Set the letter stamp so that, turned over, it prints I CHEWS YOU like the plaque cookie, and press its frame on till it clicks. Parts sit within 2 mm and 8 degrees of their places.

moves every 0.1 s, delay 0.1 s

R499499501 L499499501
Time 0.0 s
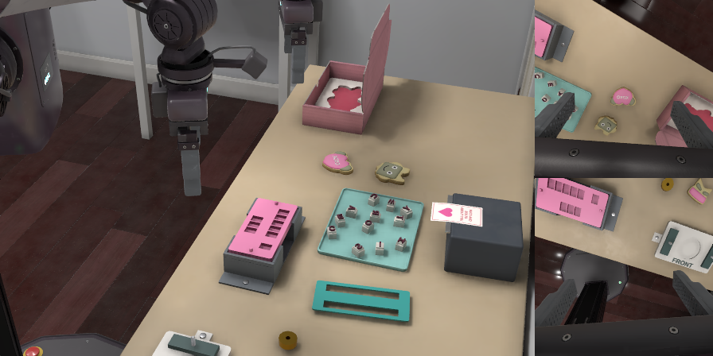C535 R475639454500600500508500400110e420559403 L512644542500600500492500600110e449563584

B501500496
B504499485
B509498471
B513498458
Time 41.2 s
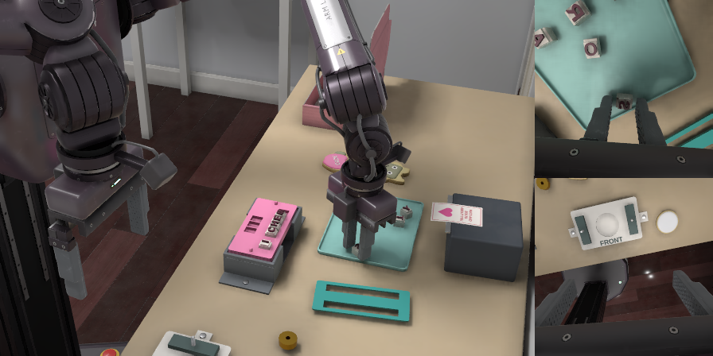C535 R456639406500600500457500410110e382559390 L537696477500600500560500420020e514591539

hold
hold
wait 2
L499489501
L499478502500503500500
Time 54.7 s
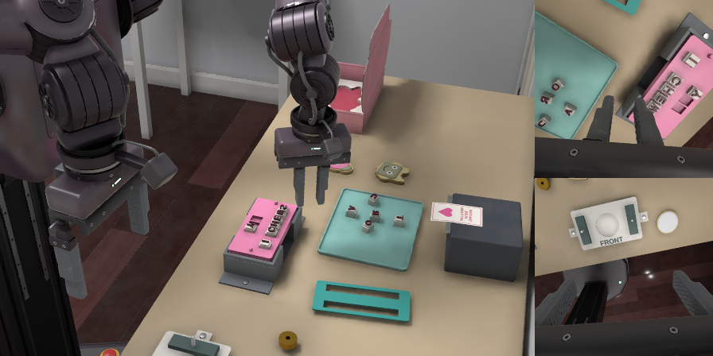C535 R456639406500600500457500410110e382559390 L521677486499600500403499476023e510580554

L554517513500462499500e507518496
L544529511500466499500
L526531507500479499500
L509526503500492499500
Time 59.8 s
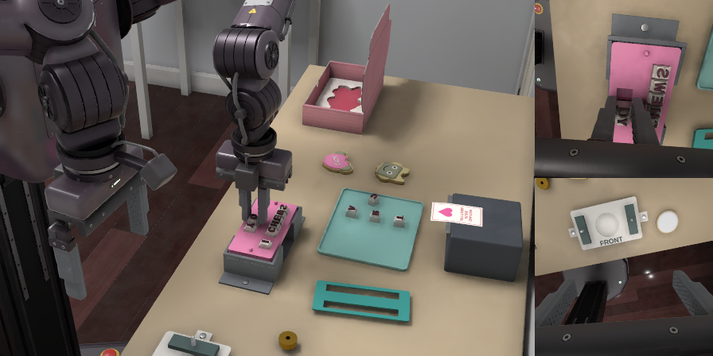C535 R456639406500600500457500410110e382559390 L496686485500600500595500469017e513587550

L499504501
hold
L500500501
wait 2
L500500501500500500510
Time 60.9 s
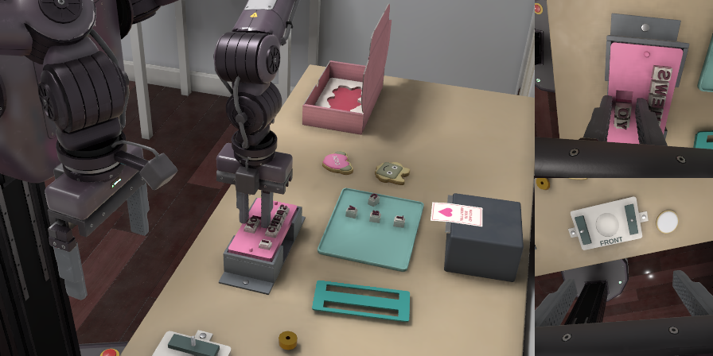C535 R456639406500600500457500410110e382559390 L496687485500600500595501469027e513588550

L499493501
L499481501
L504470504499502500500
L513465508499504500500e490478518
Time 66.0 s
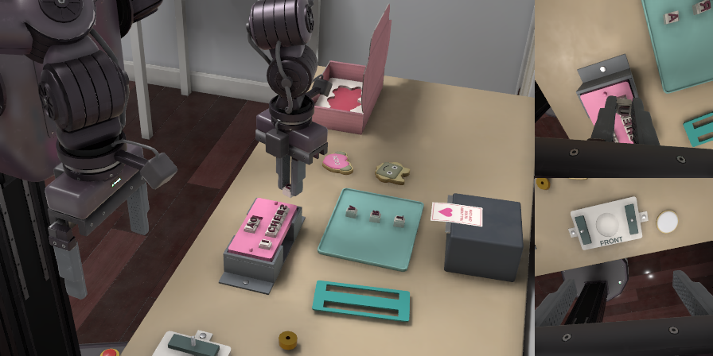C535 R456639406500600500457500410110e382559390 L508677493500600500580500440017e510583564

L470507488500475500500e501494477
L483510493500488501500e501498484
L492508498
hold
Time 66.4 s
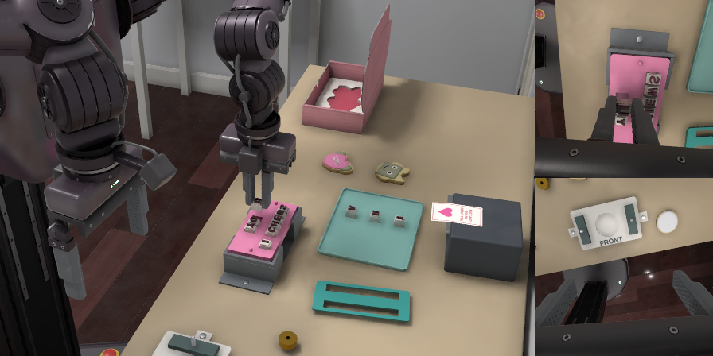C535 R456639406500600500457500410110e382559390 L497681488500600501595500468017e511582555

hold
hold
L499504500
L499509500
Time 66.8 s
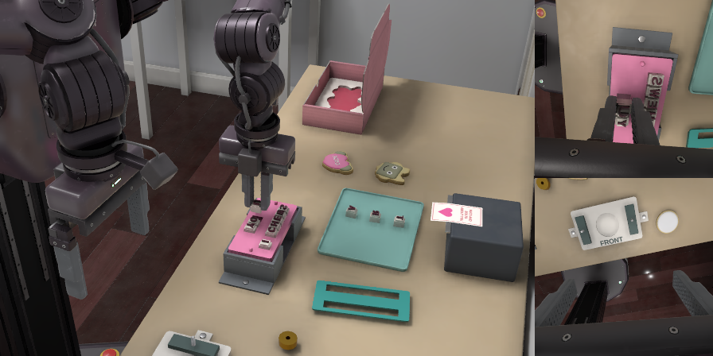C535 R456639407500600500457500410110e382559390 L497681488500600500595501468017e511583555

L500509501
L500507501
L499505501
L499504501
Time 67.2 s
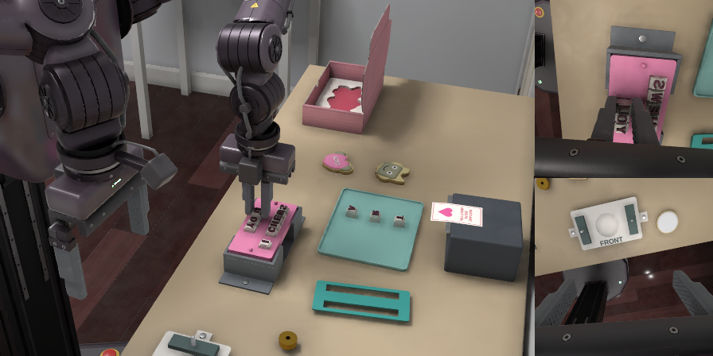C535 R456639406500600500457500410110e382559390 L497685488499600500595501468017e512585553

L499504501
L499503501
L499502501
hold
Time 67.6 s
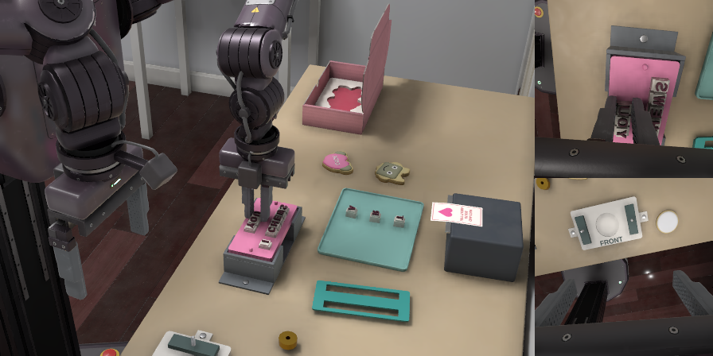C535 R456639406500600500457500410110e382559390 L497687488500600500595500468017e512586553

hold
L500500501500499500510
hold
hold
hold
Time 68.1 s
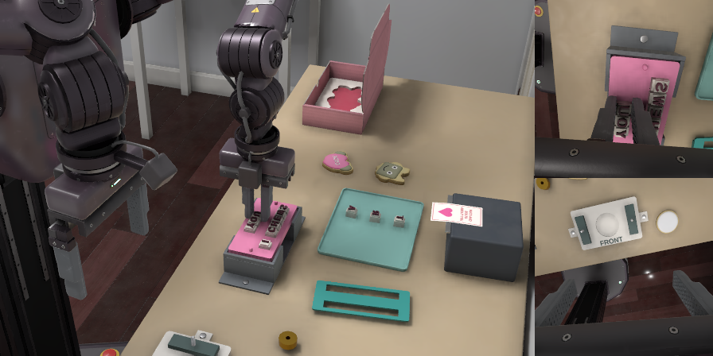C535 R456639406500600500457500410110e382559390 L497687488500600500595500469019e512586553

L499500501
hold
L499493501
L500481500500501500500
L509476492500509500500
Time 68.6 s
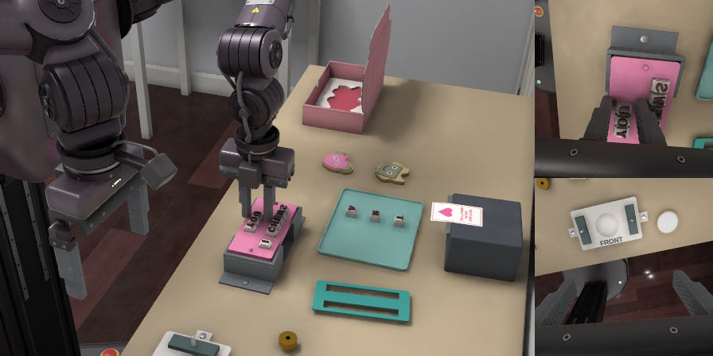C535 R456639406500600500457500410110e382559390 L497686488500600500595500469027e512586553

L525480476500524500500e496485484
L537487464500536500540e496486469
L543494458500544500540e495490461
L545499457500548500540e494495456
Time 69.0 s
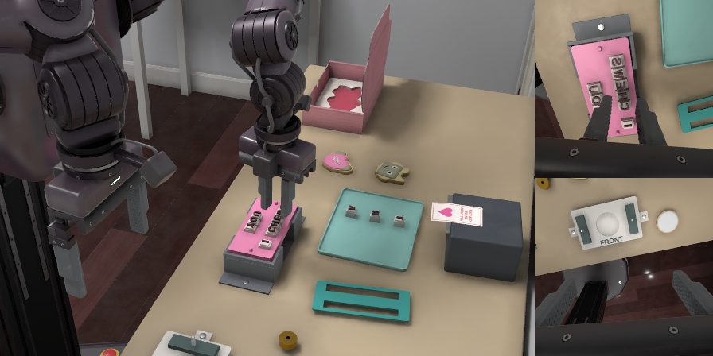C535 R456639407500600500457500410110e382559390 L507677479499600500580501440027e510580547

L545500457499549499540e491497452
L543503459499548499540e488501450
L541510461499547499538e491516450
L532517470499537499500e497528461
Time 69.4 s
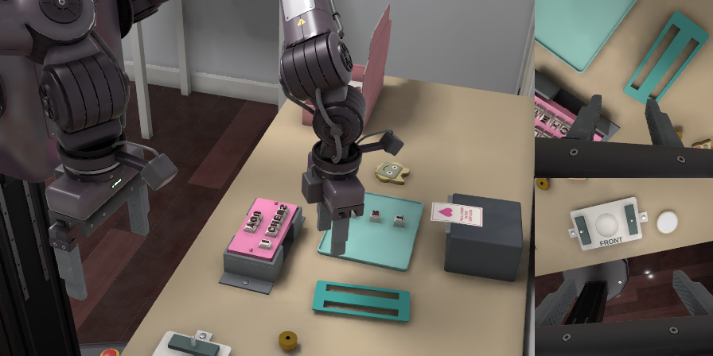C535 R456639406500600500457500410110e382559390 L527678459499600501519501402057e507578526

L517523484499520500500e500528476
L506519496499508500500e502520489
L501508501e501508496
L499501502
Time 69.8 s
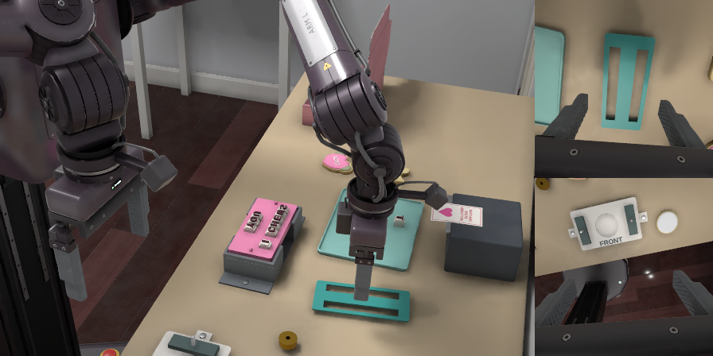C535 R456639406500600500457500410110e382559390 L536686450499600500482500402080e506588515

hold
hold
L500507500500500500496
L500514500
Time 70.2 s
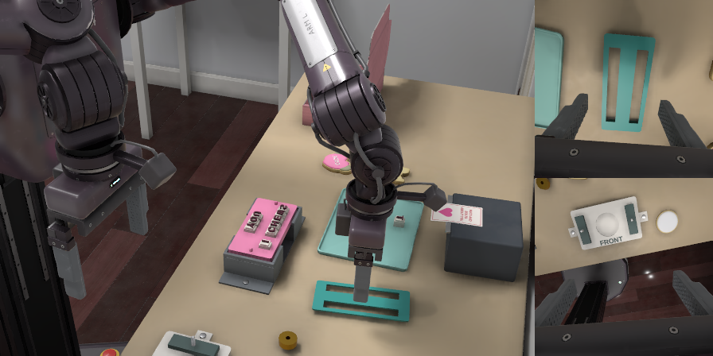C535 R456639406500600500457500410110e382559390 L536686450500600500482500402080e506588515

L499519501
L499520501e503521495
L499516501e503519497
L499511502
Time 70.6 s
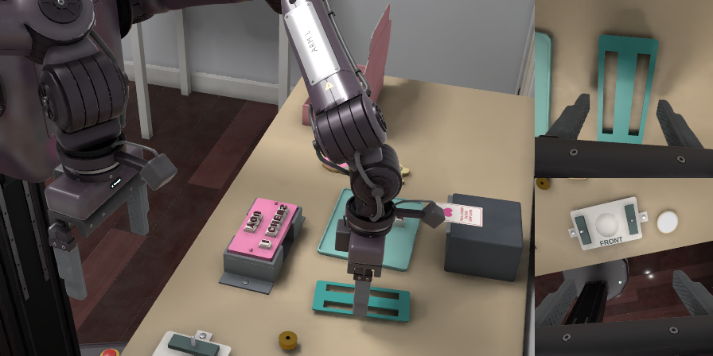C535 R456639406500600500457500410110e382559390 L536694449500600500482500402076e507594513

L500506501
L499504501
hold
hold
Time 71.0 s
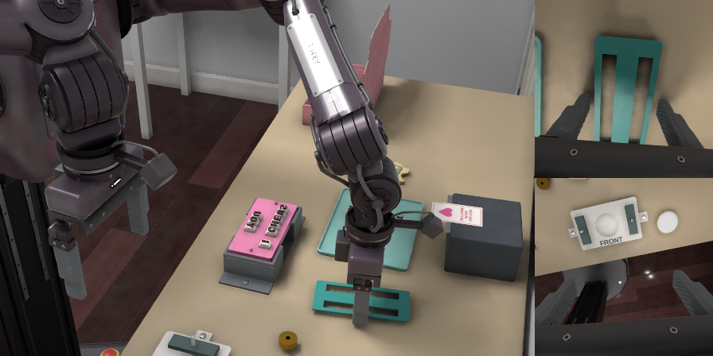C535 R456639406500600500457500410110e382559390 L536698449500600500482500402076e507597513

L500499502500500500460
L500499502500500500460
L499499502500500500460
hold
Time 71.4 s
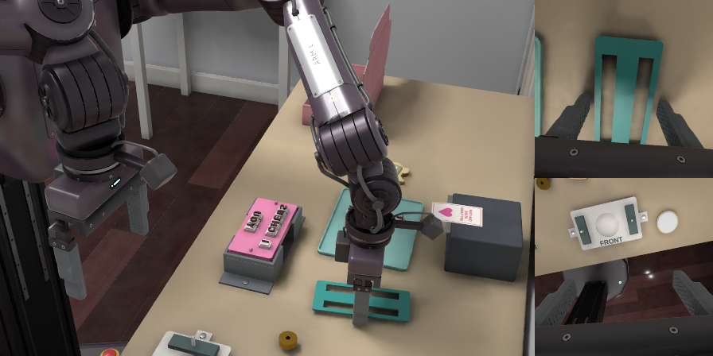C535 R456639406500600500457500410110e382559390 L537698450500600500482500402076e507597513

hold
L499499501500500500460
L499499501500500500490
L499500502500500500490
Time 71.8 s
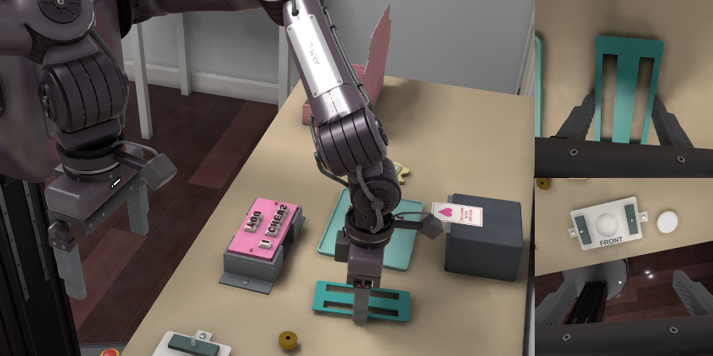C535 R456639406500600500457500410110e382559390 L536698449500600500482500402063e507597513

L500500502500500500490
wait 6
L499500502
L499500503
hold
hold
